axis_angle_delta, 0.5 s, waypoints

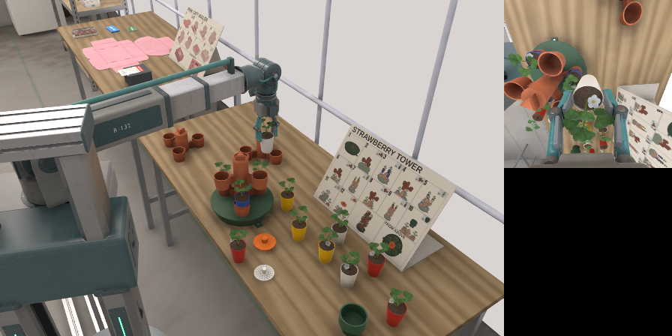R 347 -603 953, 0 -1 -100, 34 -94 0, 49. Base. Camera -874 -339 1729, 79 -14 -59, -18 -98 -2

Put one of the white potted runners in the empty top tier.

position: 0.8 8.9 -0.4; rotation: 0.98 -0.17 -0.10 0.3; gripper: 4.5
base: 0.0 0.0 0.0
